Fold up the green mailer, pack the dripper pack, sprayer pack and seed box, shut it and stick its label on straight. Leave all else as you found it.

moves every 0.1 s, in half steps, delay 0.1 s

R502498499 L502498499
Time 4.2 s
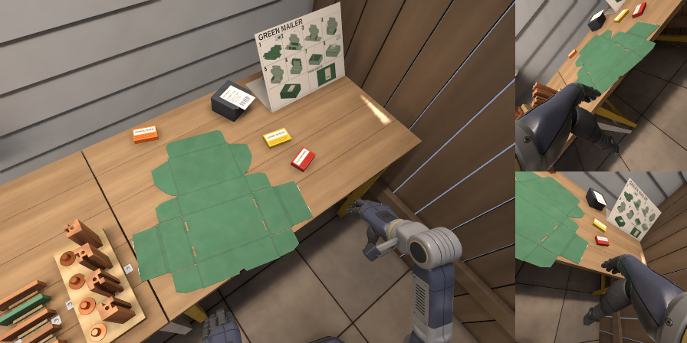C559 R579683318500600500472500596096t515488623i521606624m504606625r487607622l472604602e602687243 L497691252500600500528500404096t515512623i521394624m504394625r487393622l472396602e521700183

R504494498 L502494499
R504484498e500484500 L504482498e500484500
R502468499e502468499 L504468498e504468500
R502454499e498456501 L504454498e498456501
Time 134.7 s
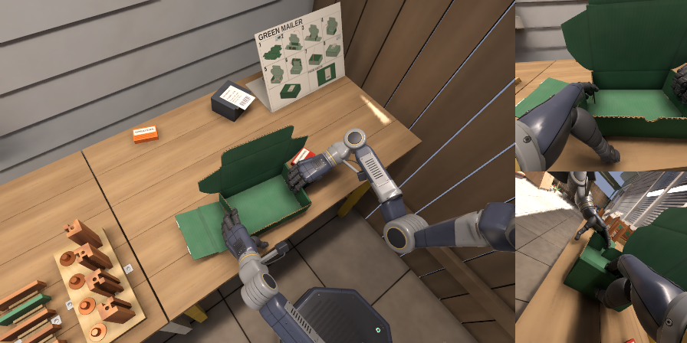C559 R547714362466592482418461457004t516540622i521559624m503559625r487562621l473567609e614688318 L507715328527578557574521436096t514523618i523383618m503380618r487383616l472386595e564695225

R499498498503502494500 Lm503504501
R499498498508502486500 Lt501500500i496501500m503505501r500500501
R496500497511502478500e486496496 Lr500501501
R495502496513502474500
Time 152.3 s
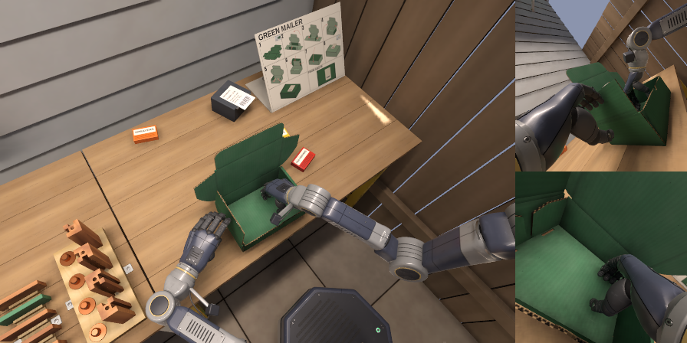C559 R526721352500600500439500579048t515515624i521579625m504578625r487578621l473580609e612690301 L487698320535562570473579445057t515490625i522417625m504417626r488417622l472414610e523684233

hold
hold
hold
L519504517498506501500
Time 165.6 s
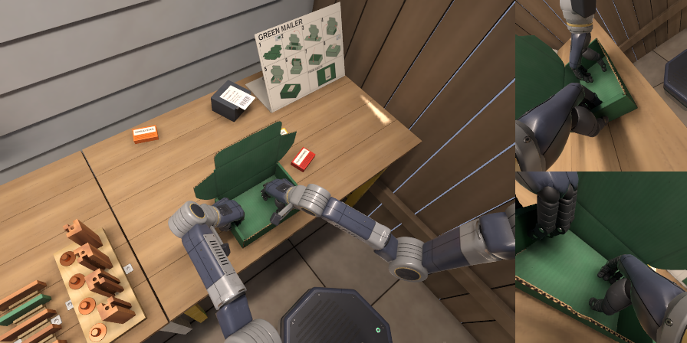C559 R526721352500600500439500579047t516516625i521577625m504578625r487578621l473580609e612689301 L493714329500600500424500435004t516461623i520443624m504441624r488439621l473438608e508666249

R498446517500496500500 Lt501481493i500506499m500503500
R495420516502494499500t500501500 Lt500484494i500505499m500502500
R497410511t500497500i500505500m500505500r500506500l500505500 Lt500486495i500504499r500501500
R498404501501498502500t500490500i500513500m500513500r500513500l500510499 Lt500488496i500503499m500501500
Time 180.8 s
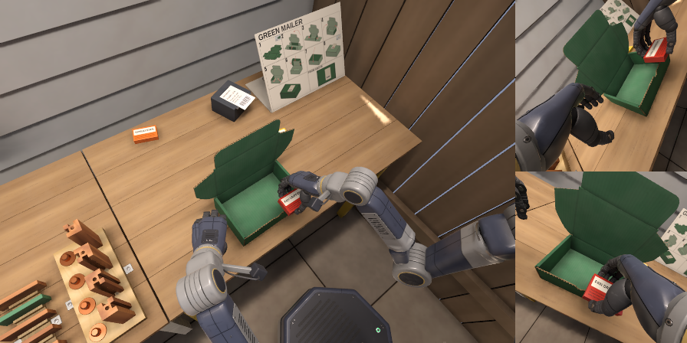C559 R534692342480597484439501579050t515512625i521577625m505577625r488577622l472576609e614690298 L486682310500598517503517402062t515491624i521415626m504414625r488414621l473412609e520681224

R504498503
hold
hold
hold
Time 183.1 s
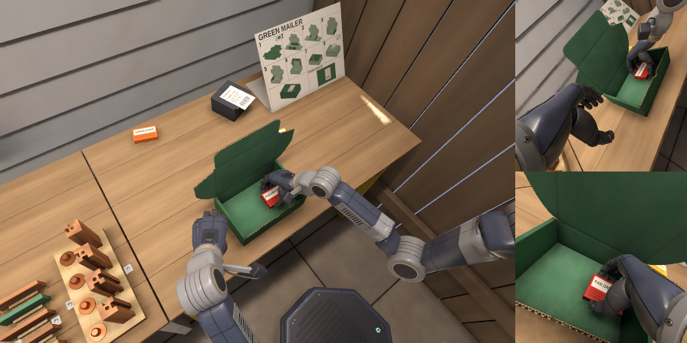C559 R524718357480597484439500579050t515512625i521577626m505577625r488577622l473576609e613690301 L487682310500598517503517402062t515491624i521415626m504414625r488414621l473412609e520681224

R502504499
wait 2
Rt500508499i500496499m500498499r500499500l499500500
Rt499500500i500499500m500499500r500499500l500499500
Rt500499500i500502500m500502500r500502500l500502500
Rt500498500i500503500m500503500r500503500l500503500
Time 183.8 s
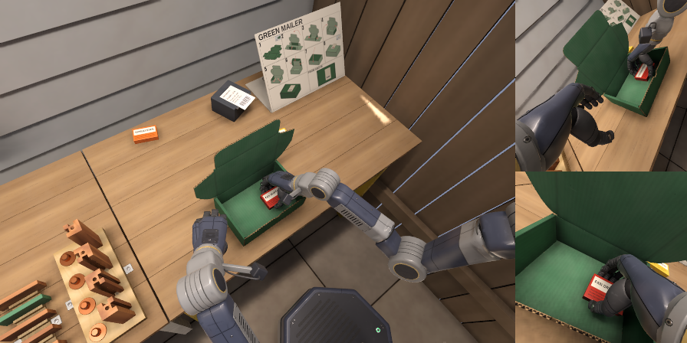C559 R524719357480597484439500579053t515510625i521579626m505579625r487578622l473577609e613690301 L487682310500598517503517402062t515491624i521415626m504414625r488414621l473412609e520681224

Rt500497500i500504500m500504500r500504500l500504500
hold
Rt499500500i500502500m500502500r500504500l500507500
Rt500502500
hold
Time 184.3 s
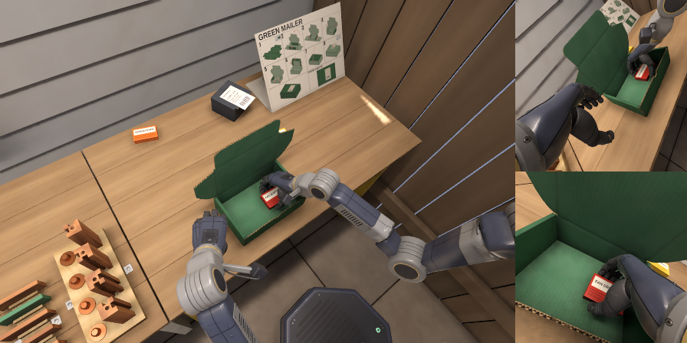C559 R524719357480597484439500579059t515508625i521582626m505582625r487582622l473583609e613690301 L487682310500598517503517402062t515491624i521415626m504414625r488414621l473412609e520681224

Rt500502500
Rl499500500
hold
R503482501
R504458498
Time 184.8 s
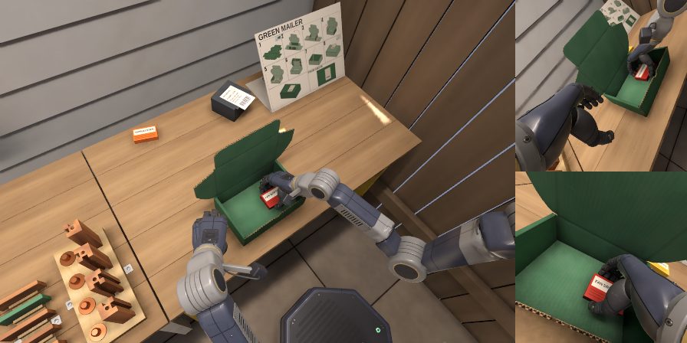C559 R524718357480597484439500579057t515510625i521583626m504582625r487584622l472585609e613690301 L487682310500598517503517402062t515491624i521415626m504414625r488414621l473412609e520681224

R504436495e477490496
R509426491
R518422479
R532424462
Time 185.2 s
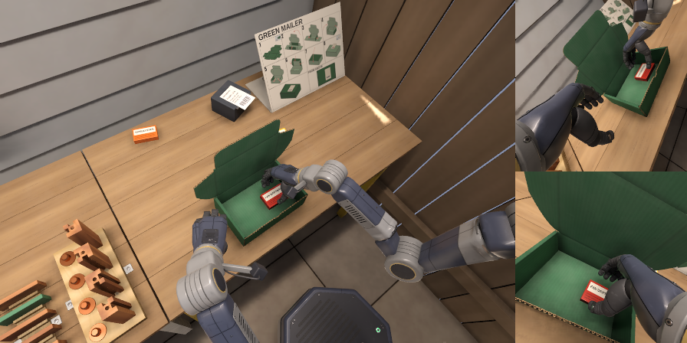C559 R526703354479597485439500580057t515511625i521583626m504582625r487584622l472585609e609688300 L486682310500598517503517402062t515491624i521415626m504414625r488414621l473412609e520681224

R545426446 L504498500
R557432433
R553448435
R539466451
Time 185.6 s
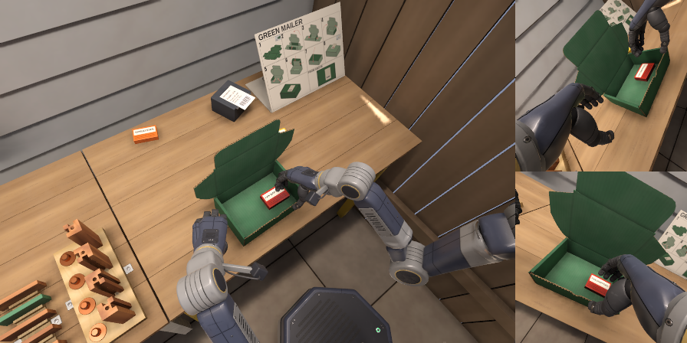C559 R536688341479597485440499580057t515511625i521583626m504582625r487584622l472585609e614690298 L487682310500598517503517402062t515491624i521415626m504414625r488414621l473412609e520681224

R523482471
R509492488
hold
R503500501
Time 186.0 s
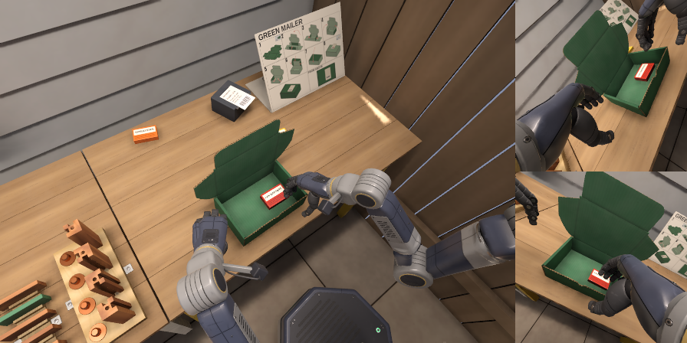C559 R538686337479597485439500579057t515511625i521583626m504582625r487584622l472585609e614690297 L487682310500598517503517402062t515491624i521415626m504414625r488414621l473412609e520681224

hold
R524494514504494503500t500491500i500509500m500509500r500509500l500508499 L478502494502492495500t500508500i500493500m500493500r500492500l500496499
R560484543509486504500t500483500i500517500m500518500r500517500l500514496 L432512487503476489500t500511500i500489500m500489500r500489500l500493498
R584478561513480507500t500479498i500520499m500522500r500521500l500516493 L399518482505466484500l500493497
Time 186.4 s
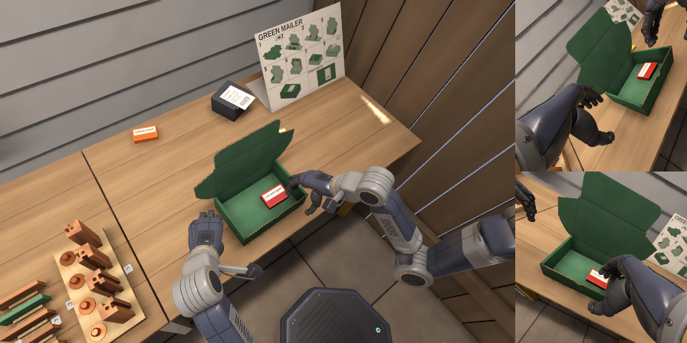C559 R544685342479597487435496576074t515502625i521592626m504591625r487593622l472594607e617691298 L480683309502598519512518402075t515498624i521408626m503408626r488407622l473407608e519680224

R591476566513478507500l500509495 L391518480504462482500l499495498
R593476566513478507500i500506499l499506497 L391518480505462484500
R592474564514478508500 L391520480505462484500e470474503
R589476563515478507500l499504498 L405516481506466485500e470474503
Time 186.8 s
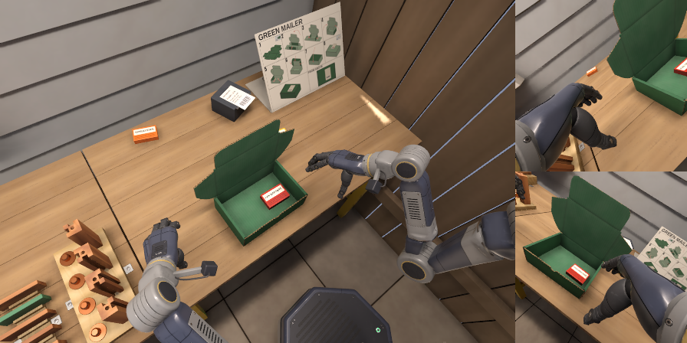C559 R564679356475597493424485563096t515488623i521604625m504606625r487606622l472603603e622693302 L455688305511597523541517410084t515502624i521404626m503403625r488404621l472403606e513676225

R586478562515478506500 L431510486504474491500
R564482547509484504500e472488531 L461506492502484495500
R530490522e480492518 L485502497
R508498502502498499500e493498504
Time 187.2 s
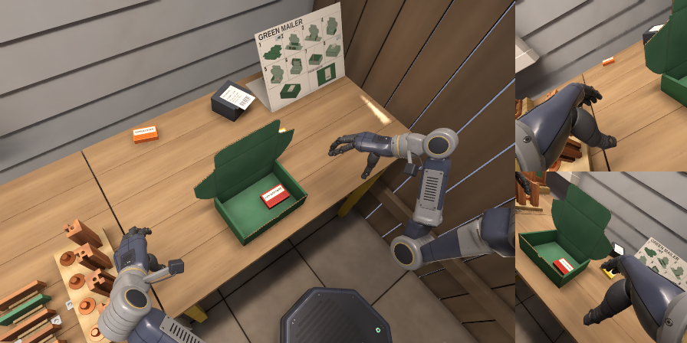C559 R577676366472596497418478553096t515488623i521604625m504606625r487607622l472605602e618691308 L445690303513596527553516417084t515502624i521404626m503403625r488404621l472403606e510673226

hold
hold
L504498500
hold
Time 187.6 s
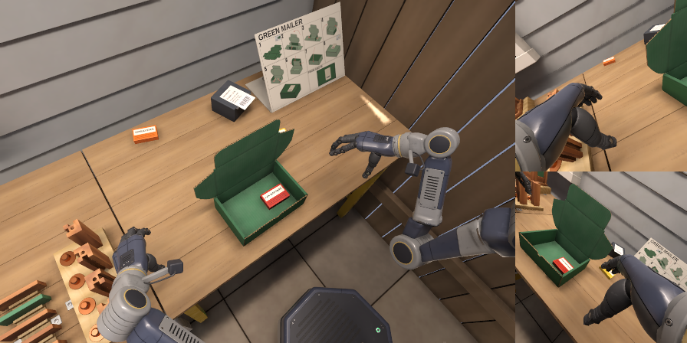C559 R577676366473596497418478553096t515488623i521604625m504606625r487607622l472605602e618691308 L445690303513596527553516417084t515502624i521404626m503403625r488404621l472403606e510673226

hold
hold
B502502497
B508506489
R500500500 B517513476
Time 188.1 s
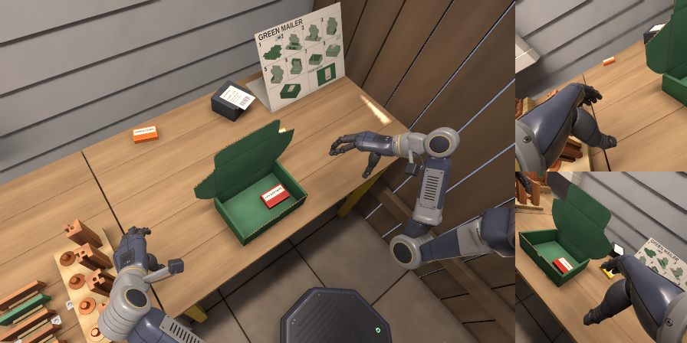C559 R577675366473596498418478553096t515488623i521604625m504606625r487607622l472605602e617691308 L445689304513596527552516416084t515502624i521404626m503403625r488404621l472403606e508673227

B527520462
B536526451
B544531442
B549534435
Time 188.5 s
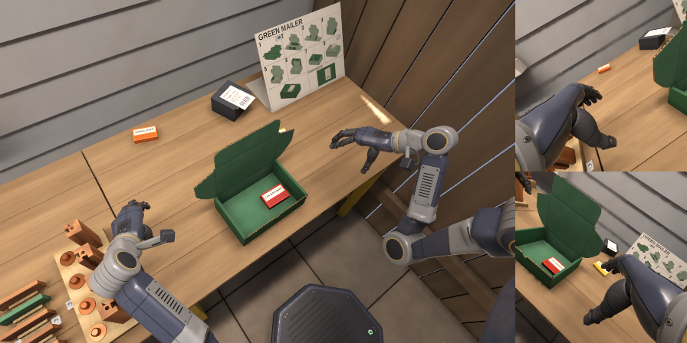C559 R576676374473596501426478563096t515488623i521604625m504606625r487607622l472605602e608691312 L437689329516596525541516410084t515502624i521404626m503403625r488404621l472403606e488673247

B551536431
B551536430
B550535431
B547533436
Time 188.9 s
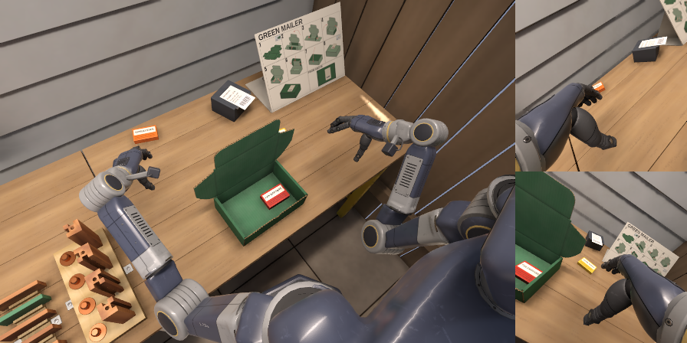C559 R576676386474596507441478577096t515488623i521604625m504606625r487607622l472605602e595691319 L431690372521596521522516404084t515502624i521404626m503403625r488404621l472403606e464673281

B542529443
B535525452
B527519463
B517513477
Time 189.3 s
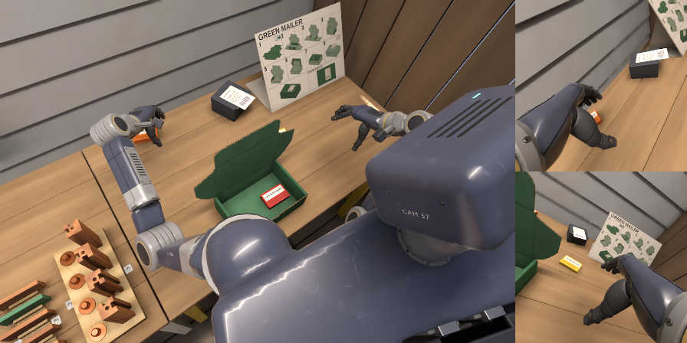C559 R579676396475596511454478586096t515488623i521604625m504606625r487607622l472605602e587691326 L433690406524596517505516401084t515502624i521404626m503403625r488404621l472403606e452673308

B507505490
hold
hold
hold
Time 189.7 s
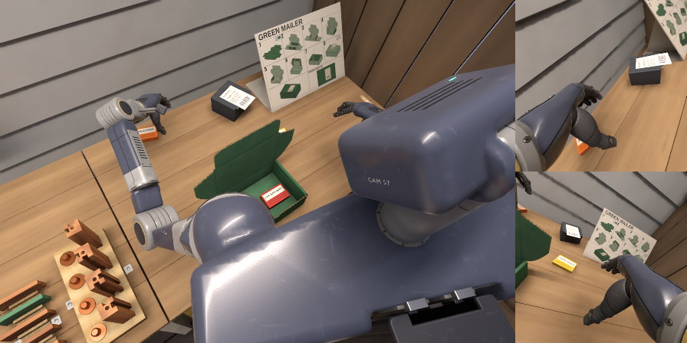C559 R580675397475596512457478588096t515488623i521604625m504606625r487607622l472605602e586691326 L435689411524596516502516401084t515502624i521404626m503403625r488403621l472403606e451673311

hold
hold
hold
hold
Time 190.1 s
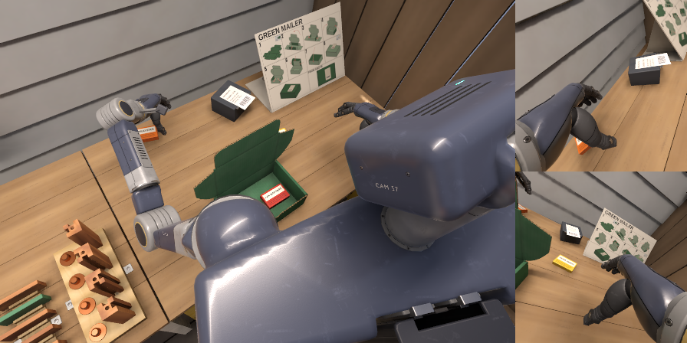C559 R580676398475596512457478588096t515488623i521604625m504606625r487607622l472605602e586691327 L435690412525596516503516401084t515502624i521404626m503403625r488403621l472403606e451673312

hold
hold
hold
hold
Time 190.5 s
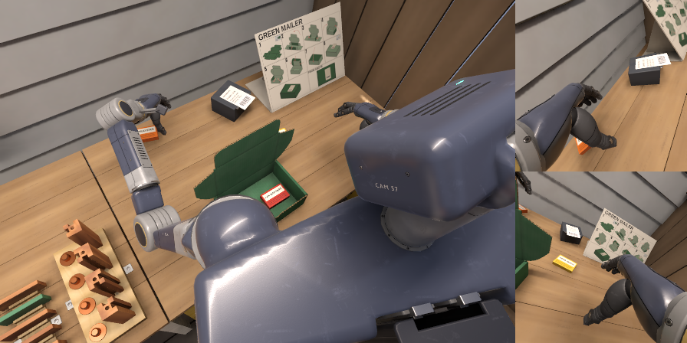C559 R580676398475596512457478587096t515488623i521604625m504606625r487607622l472605602e586691327 L435690411524596516503516401084t515502624i521404626m503403625r488403621l472403606e451673312

hold
hold
hold
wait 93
R478510510503478496500 L460514510497482506500
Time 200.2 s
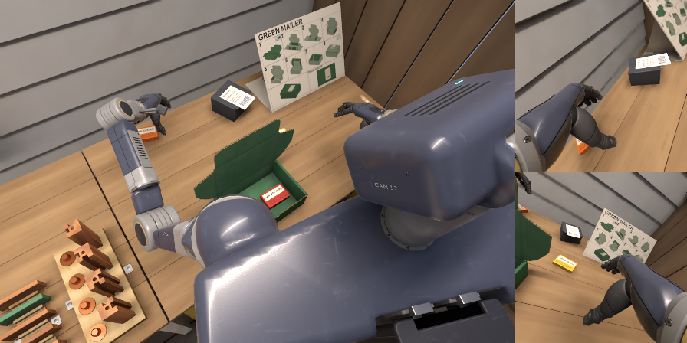C559 R580676398475596512457478588096t515488623i521604625m504606625r487607622l472605602e586691327 L435690411524596516503516401084t515502624i521404626m503403625r488403621l472403606e451673312

R451520520502454492500 L417528523492466511500
R441522525503446489500 L400534530493460513500
R443522524504446491500 L406532528493462513500
R444522524504446491500 L442518516496476509500
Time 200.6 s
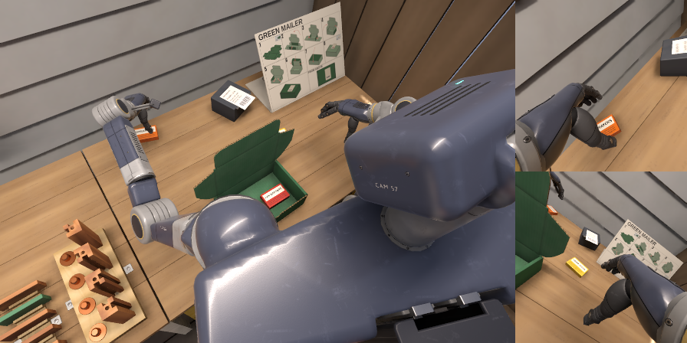C559 R568681403479598505426481565096t515488623i521604625m504606625r487607622l472605602e584688334 L415697418512598516528512405084t515502624i521404626m504403625r488403621l472403606e448668317

R446522523504448491500 L480502502
R445522521504448491500
R444522522504446491500 L504498498501498502500
R444522524505448493500 L502498499
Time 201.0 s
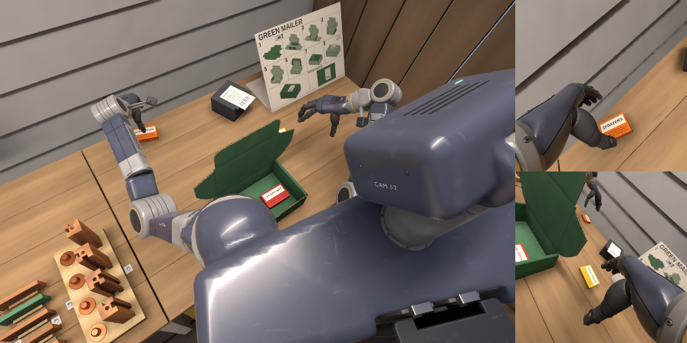C559 R556686408486599500405486529096t515488623i521604625m504606625r487607622l472605602e581683343 L412698418510598516532512406084t515502624i521404626m504403625r488403621l472403606e448667317

R444522524505448493500
R444522522506448490500
R444522522506448490500
R444522522504448491500
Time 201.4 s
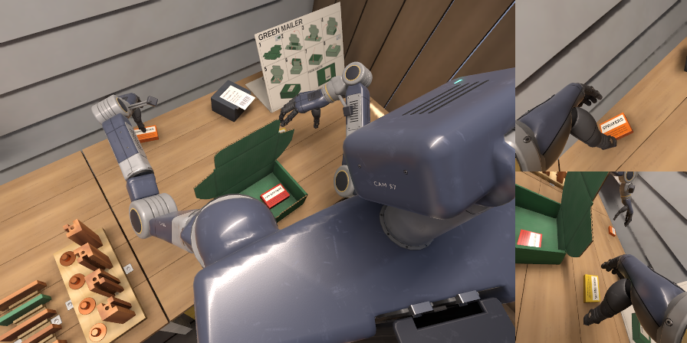C559 R543691414494600499401494488096t515488623i521604625m504606625r487607622l472605602e579675354 L412698418509598516532512406084t515502624i521404626m504403625r488403621l472403606e448667317

R446522523504448491500
R455518518503456494500
R467514511503468496500
R484506504502484499500
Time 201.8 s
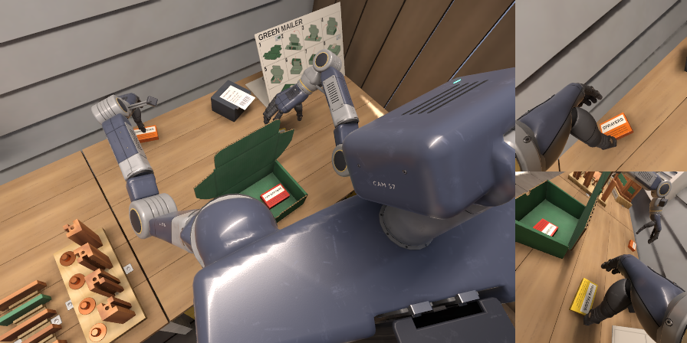C559 R533696418500600499410500456096t515488623i521604625m504606625r487607622l472605602e576663363 L412698418509598516532512406084t515502624i521404626m504403625r488403621l472403606e448667317

R497500499
hold
hold
hold
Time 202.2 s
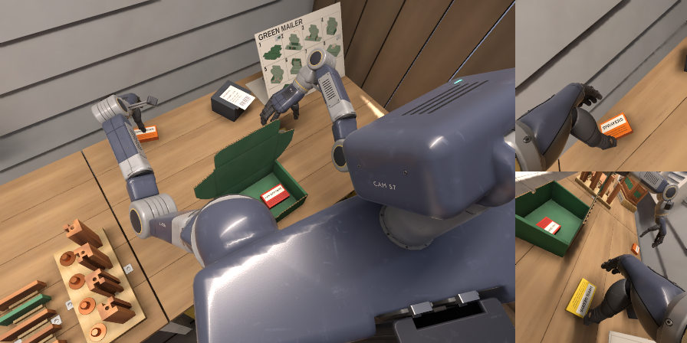C559 R532696419500600500411500455096t515488623i521604625m504606625r487607622l472605602e576663364 L412698418509598516532512406084t515502624i521404626m504403625r488403621l472403606e448667317

hold
hold
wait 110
R506530499 L504528503492502498500
R510560501 L505558509486502496500
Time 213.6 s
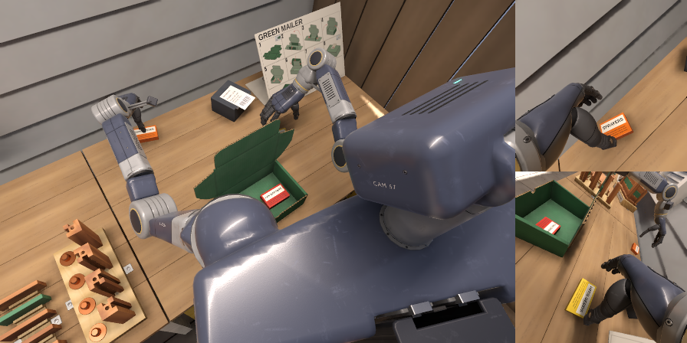C559 R533698419500600500411500455096t515488623i521604625m504606625r487607622l472605602e576663364 L412700418510599513531510405084t515502624i521404626m504403625r488403621l472403606e448667318

R508570502 L505568509489502497500
R504564500 L504562503495500498500
R503554496 L503552496497500499500
R503542496 L503540496
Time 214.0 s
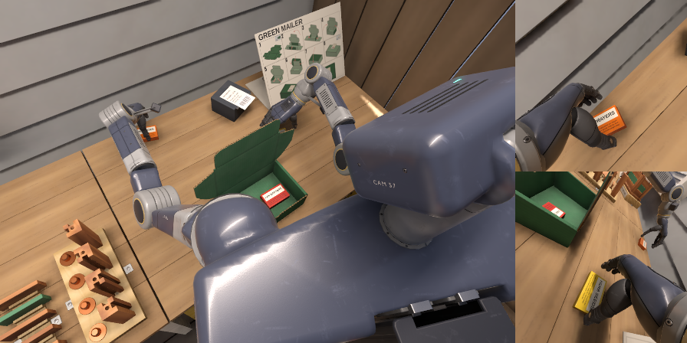C559 R533713419500600499411500455096t515488623i521604625m504606625r487607622l472605602e578666363 L412715419513599507530503405084t515502624i521404626m504403625r488403621l472403606e450666322

R504532498 L503530496
R504526498 L504524498t500494500i500504500m500504500r500505500l500503502
R504522498 L502512499t500487500i500511500m500512500r500512500l501511503
R504520498 Lt500487500i500511500r500512500l500509503
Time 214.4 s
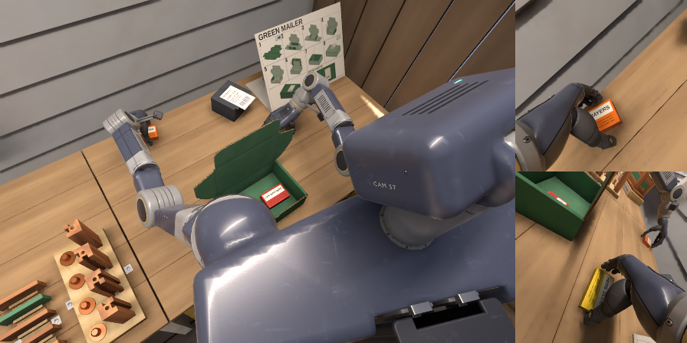C559 R533720419500600499411500455096t515488623i521604625m504606625r487607622l472605602e578666363 L412720419513599507530503405073t515497624i521409626m504408625r488409621l472407608e451666323

R503512496 Lt500487500i500511500m500512500r500512500l500509501
Lt500499500i500499500m501500500r500504500
L503498496t500495500i500502500m500501500r500504500l500505500
Rt500509502i500496501m500496500r500496500l500497502 Lt501490499i500505499m500503499r500503500l500504500
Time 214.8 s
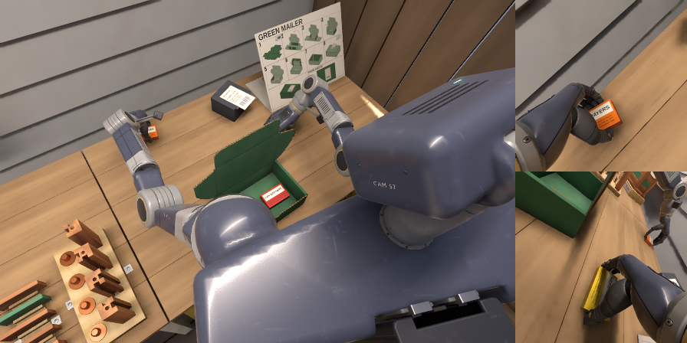C559 R533721419500600500411500455096t515488623i521604625m504606625r487607622l472605602e578666362 L412720419512599507530503405057t515488624i521415626m504416625r488419621l472417609e451666323

Ri500495501m500495500r500495500 Lt501485498i500509499m500506499
Rt500504501i500499500m500495500l500496502
Ri500502499m500495500r500496500l500496502 Lt500486499i500508500m500505500l500503500
Rt500506501m499500500r500496500
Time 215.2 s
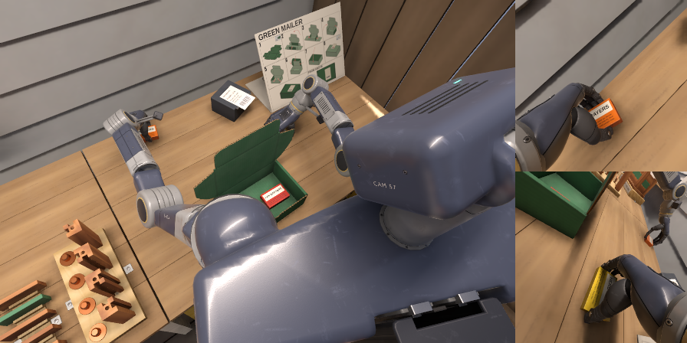C559 R533721419500600499411500455095t515490623i521601626m504600625r487601622l472600605e578666362 L412720419512599507530503405050t516484624i521419625m504419625r488419622l473421609e451666323

Rt500512502i500499500m500499500
Rt500517503i500495501m500498500 Lt500486498
R502498499t500518503i500494502
Rr500498500
Ri500494502
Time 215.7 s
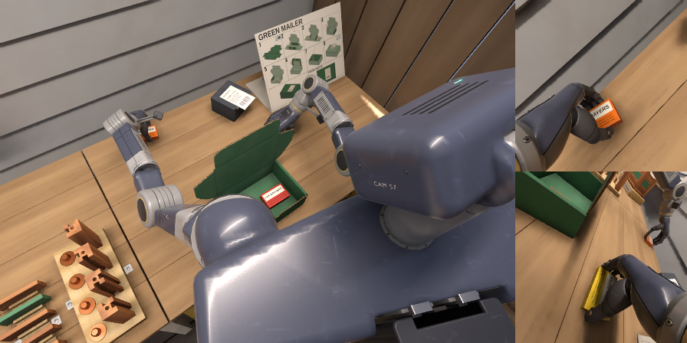C559 R533721419500600499411500455092t515494624i521602625m504600625r487600622l472598605e578666363 L412720419512599507530503405050t516484625i521419626m504419625r488420622l473422609e451666323

Ri500493502m500497501
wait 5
R503494496
R503476496
R504452498t500515502r500496501 L504494498
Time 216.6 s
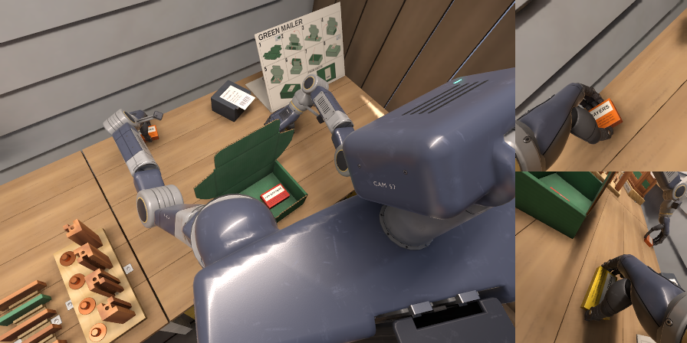C559 R533719419500600500411500455092t515494624i521602625m504600626r487600622l472598605e578666362 L412720419512599507530503405050t516484625i521419626m504419625r488420622l473422609e451666323

R502426499 L504474498
R501410497e485484506 L502450499e486490496
R503410496 L502422499e481484494
R503422496 L504406498t499486498r500503500e481480499
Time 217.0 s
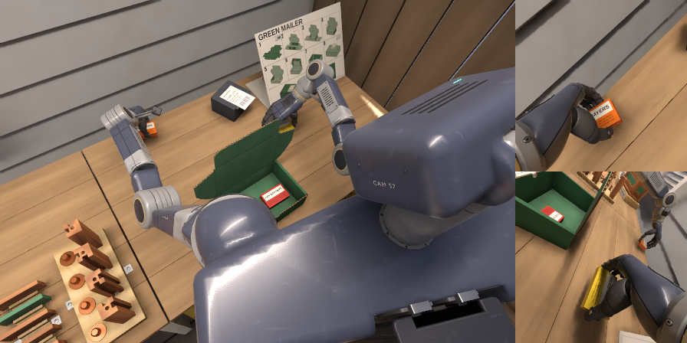C559 R533702419500600500411500455092t515494624i521602625m504600626r487600622l472598605e576664363 L412711419512599508531503405050t516484625i521419626m504419625r488420622l473422609e449665321

R504454498 L504410498e484476504
L504424498
L504456498
R502500499 L502484499
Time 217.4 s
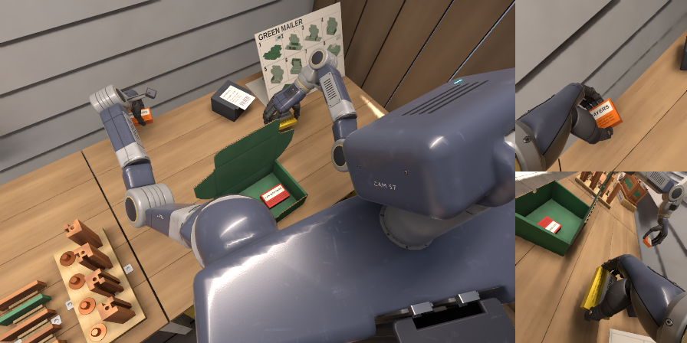C559 R534696419500600500411500455092t515494624i521602625m504600626r487600622l472598605e575663364 L412695419512599508531503405050t515484625i521419626m504419626r487420622l473422609e446661322

hold
hold
R527484529506518499500 L526480465496492502500
R554468562512538498500t499514502i500492502r501497500 L551464431493484504500
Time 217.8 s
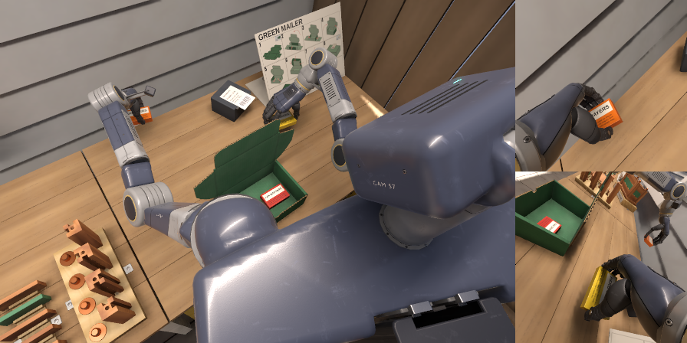C559 R535695422501600501409501459092t515494624i521602625m504600626r487600622l472598605e576662364 L414694417512599506533502406050t515484625i521419626m504419626r487420622l473422609e446664319

R568460574515546499500 L561456416490480503500
R569462576516548500500 L562454414489480501500
R566462580516550500500 L562456414489480501500
R565462581515548499500 L560460415488480502500e509520470
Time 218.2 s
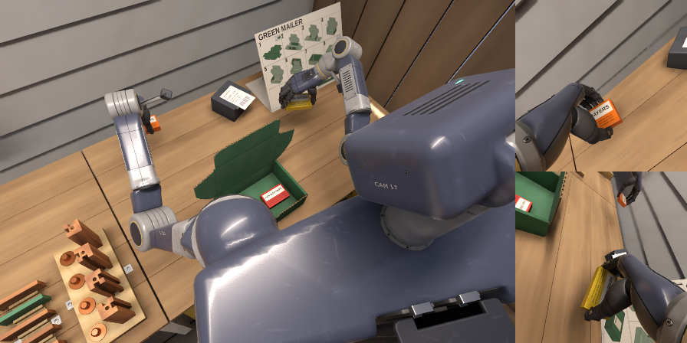C559 R550687440504599512400504496091t515494624i521601626m504600626r488600622l472598605e582661368 L427684398509600502547498412050t515484625i521419626m504419626r487420622l473422609e450673309

R565460581517548498500t499514502r500496501 L548468433490484503500e503510480
R563462577517548498500 L531478456494490501500
R551470561512538498500 L515488478
R533480539508524498500 L507496492
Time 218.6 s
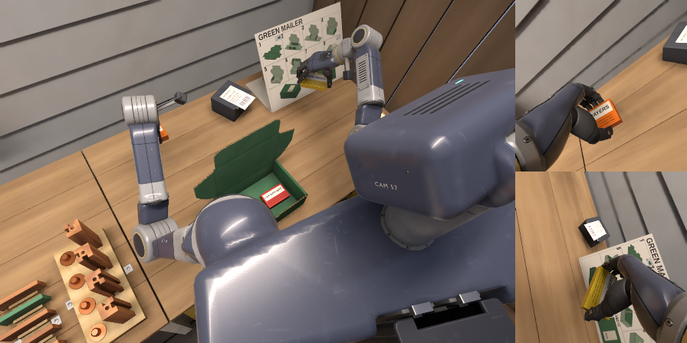C559 R564679456511598519405504529091t515494624i521601626m504600626r488600622l472598605e586656372 L434679388507600498554495416050t515484625i521419626m504419626r487420622l473422609e450675305

R514490517506512499500 L504500498497500499500
R505494504
L501498497
hold
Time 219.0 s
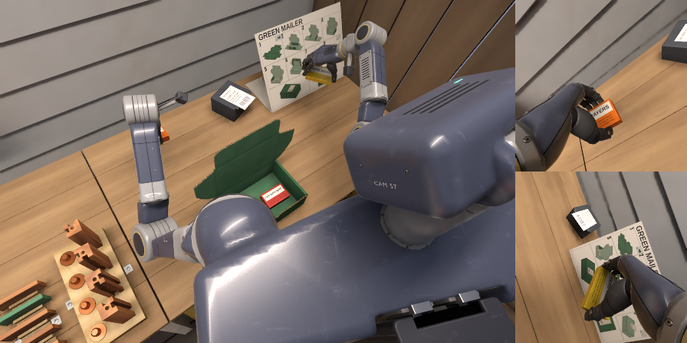C559 R565678459512597521406504535091t515494624i521601626m504600626r488600622l472598605e587656372 L434680387507600497554494416050t515484625i521419626m504419626r487420622l473422609e450675305

hold
hold
R501500497
R500500496
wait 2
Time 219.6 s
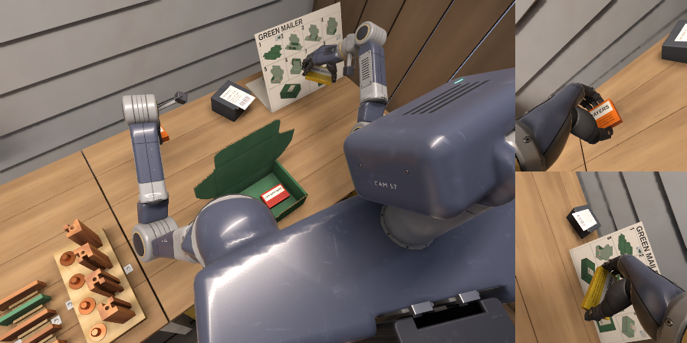C559 R565678459512597521406504535091t515494624i521601626m504600626r488600622l472598605e587656372 L434680387507600497554494416050t515484625i521419626m504419626r487420622l473422609e450675305

hold
B498499501
B491496505
B479492512
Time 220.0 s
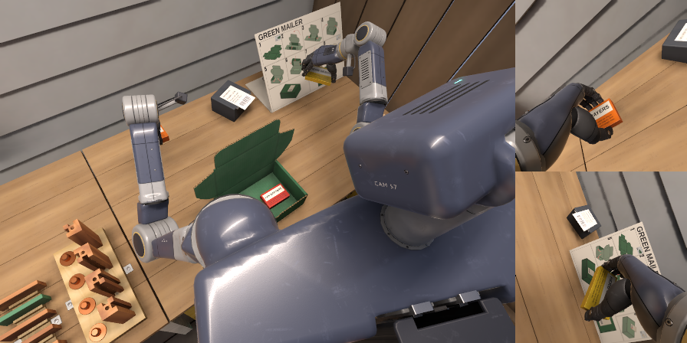C559 R565678458512597521406504534091t515494624i521601626m504600626r488600622l472598605e587656371 L434680386507600497555493417050t515484625i521419626m504419626r487420622l473422609e451675303

B466487519
B456483525
B449479529
B444477531
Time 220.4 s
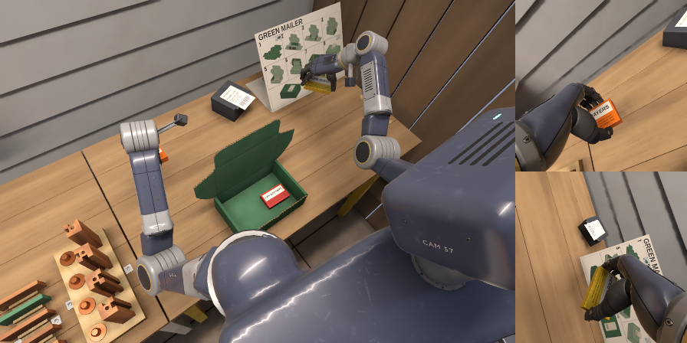C559 R563677441510597523404504527091t515494624i521601626m504600626r488600622l472598605e591656356 L437679360508600498561494421050t515484625i521419626m504419626r487420622l473422609e460675280

B443477532
B445478532
B450479530
B456482525
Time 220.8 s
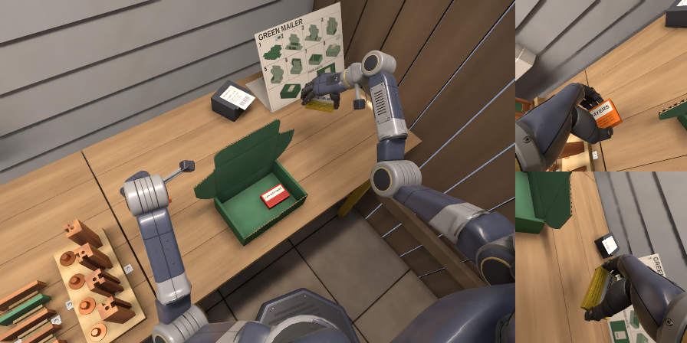C559 R562678420508597523402504518091t515494624i521601626m504600626r488600622l472598605e598656339 L445679327508600499568494427050t515484625i521419626m504419626r487420622l473422609e475675250

B466487519
B477492513
B490496506
hold
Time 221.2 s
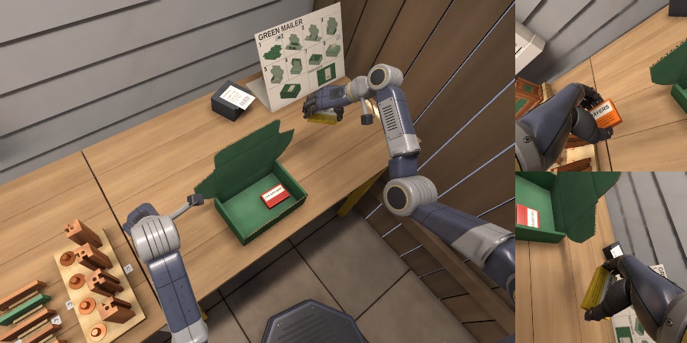C559 R563678410507597524401504513091t515494624i521601626m504600626r488600622l472598605e602655331 L450679312507600499571494430050t515484625i521419626m504419626r487420622l473422609e483675237

hold
hold
R505494493500500500500
hold
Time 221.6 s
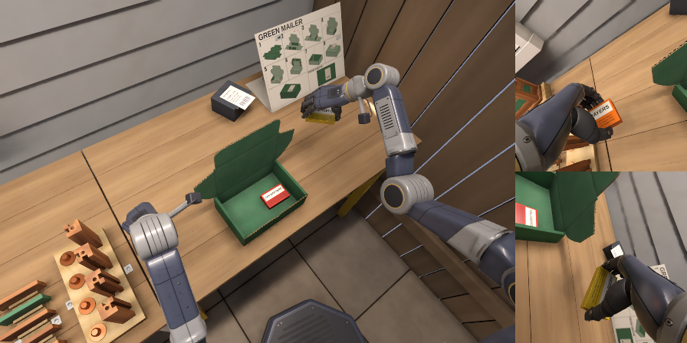C559 R562678412507597523401504514091t515494624i521601626m504600626r488600622l472598605e602656331 L449680314508600499571494430050t515484625i521419626m504419626r487420622l473422609e483675237

hold
hold
hold
hold
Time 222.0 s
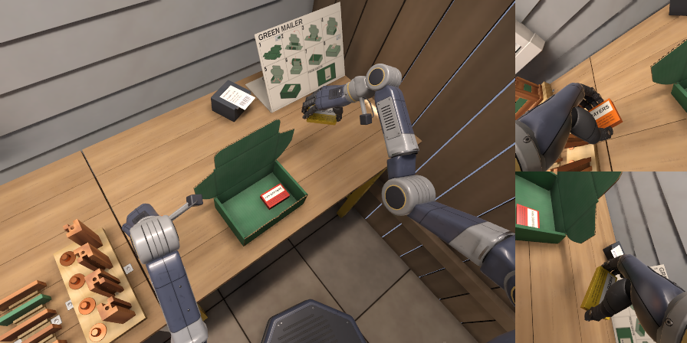C559 R562678411508597523401504514091t515494624i521601626m504600626r488600622l472598605e602656331 L449680313508600499571494430050t515484625i521419626m504419626r487420622l473422609e483675237

R516506459496518505500 L545502498503502501500
R532512421490536508500 L587506500504504500500
R540518403489542508500 L607510501507506501500
R543518399489546508500 L611510503507508501500
